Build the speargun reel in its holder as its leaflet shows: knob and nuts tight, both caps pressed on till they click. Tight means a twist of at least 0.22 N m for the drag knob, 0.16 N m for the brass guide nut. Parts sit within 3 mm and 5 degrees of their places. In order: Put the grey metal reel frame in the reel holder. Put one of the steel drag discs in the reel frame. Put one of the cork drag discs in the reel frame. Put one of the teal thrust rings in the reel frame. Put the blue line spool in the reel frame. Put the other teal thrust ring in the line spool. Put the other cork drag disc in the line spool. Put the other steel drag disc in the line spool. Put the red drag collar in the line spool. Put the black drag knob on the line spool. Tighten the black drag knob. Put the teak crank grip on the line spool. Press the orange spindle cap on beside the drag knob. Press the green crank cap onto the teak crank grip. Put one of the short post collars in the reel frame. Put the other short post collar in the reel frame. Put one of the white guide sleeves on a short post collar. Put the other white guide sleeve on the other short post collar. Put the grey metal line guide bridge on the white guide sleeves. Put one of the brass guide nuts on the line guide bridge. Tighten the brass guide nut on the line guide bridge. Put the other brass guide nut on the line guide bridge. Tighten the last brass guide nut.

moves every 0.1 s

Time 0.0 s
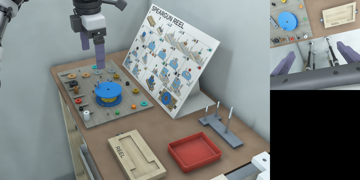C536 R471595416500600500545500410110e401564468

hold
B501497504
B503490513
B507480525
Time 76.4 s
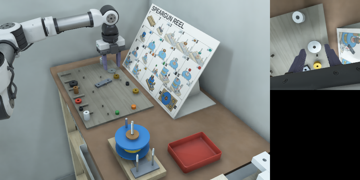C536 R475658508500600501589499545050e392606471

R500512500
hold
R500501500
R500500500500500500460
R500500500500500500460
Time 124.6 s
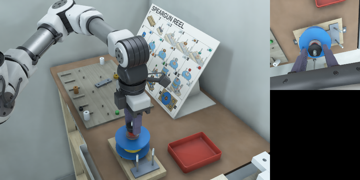C536 R498635391500600501552500414041e444583463

R500500500499440500500
R500500500500439500500
R500500500500439500500e497491498
R500500500500439500500e499497499
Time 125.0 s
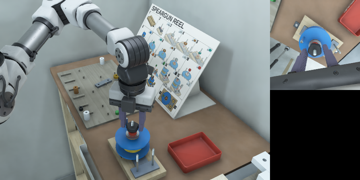C536 R498635391500600500598500482041e442575462

R500500500500440500500e501504501
R500500500500440500500e499499500
R500500500500439500500e500503501
R500500500500439500500e499499500
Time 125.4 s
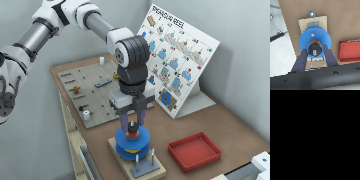C536 R498635391500600500579500562041e442576462

R500500500500439500500e501503501
R500500500500440500500
R500500500500440500500e500500500
R500500500500439500500e499497499
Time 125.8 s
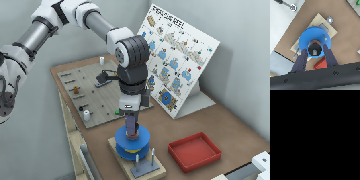C536 R498635391500600500506500600041e442575462

R500500500500439500500e502506501
R500500500500439500500e499497499
R500500500500440500500e501502500
R500500500500439501500e500496498
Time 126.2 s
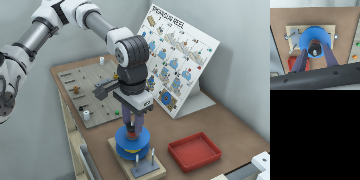C536 R498635391500600500429500571041e442575462

R500500500500439501500e502503500
R500500500501439500500e500497499
R500500500501440500500
R500500500500452500460
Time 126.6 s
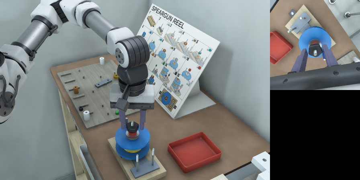C536 R498635391500600500400500495041e441573461

R500499500500474500500
hold
hold
hold
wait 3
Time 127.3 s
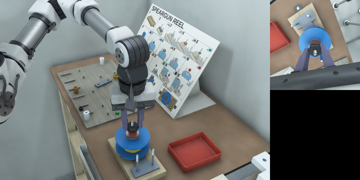C536 R498635391500600500402500482031e440570460

R500500500500523500500
R500500500500546500500
R500500500500558500500e508528508
R500501500500559500500
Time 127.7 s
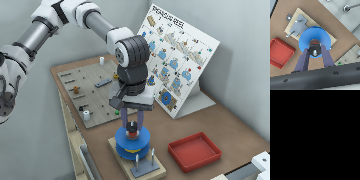C536 R498635391500600500402500522031e442576462

R501501500499559500500
R501501499499559500500
R501501499499559500500
R500501499499559500500e507524503
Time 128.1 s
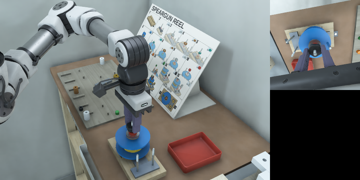C536 R498635391500600500458500591031e445585464

R500501499499559500500
R500501499499559500500e502506500
R500501499499559500500
R501501499499559500500e501504500
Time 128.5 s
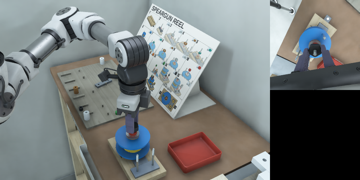C536 R498635391500600501538499593031e446590464

R501501499499559500500e500500500
R501501499499559500500
R500501499499559500500e500501500
R500501499499559500500e500499499
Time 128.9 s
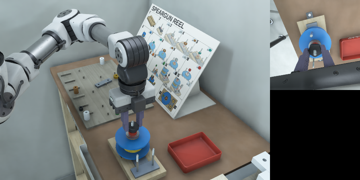C536 R498635391500600501594500535031e447591464

R500501499499559500500
R500501499499559500500e500499499
R500500499499559501500
R500500499499558500500e500498499
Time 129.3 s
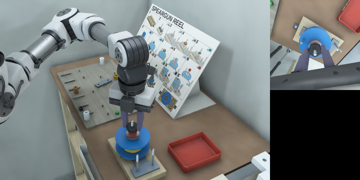C536 R498635391500600500590500456031e447591464

R500500499500548500500e499494499
R500500499500538500500
R500500499500532500500
R500500499500529500500
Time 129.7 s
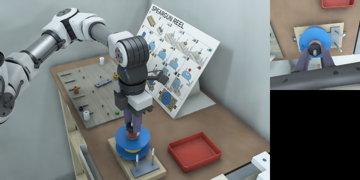C536 R498635391500600500552500415031e447591464

R500500499500520500500
hold
hold
hold
R501500499499501500515
